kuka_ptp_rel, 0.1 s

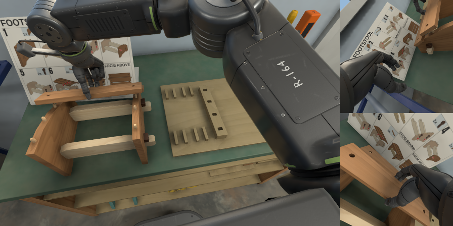R joints 109 -6 -106 69 101 -78 77, 511 119 922, -40 3 -91, 91 -7 -41, 51, tips 13 6 105, 20 70 105, 6 70 105, -9 36 47, -18 35 43. L joints 102 71 -96 74 118 -69 -45, 559 416 950, 0 0 -100, -71 71 0, 42, tips 12 -12 104, 20 -67 105, 6 -67 105, -8 -34 55, -18 -33 50. Torso joints 608. Base. Head -13 53. Camera 137 -25 1269, 57 -13 -81, -22 -98 0

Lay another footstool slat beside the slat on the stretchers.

R: PTP_REL {A1 -0.26, A2 0.08, A3 0.40, A4 0.05, A5 -0.44, A6 -0.28, A7 0.09}
R: GRIP(36.4)
L: PTP_REL {A1 0.01, A2 0.03, A3 0.00, A4 0.05, A5 -0.01, A6 0.01, A7 0.02}
L: GRIP(42.6)
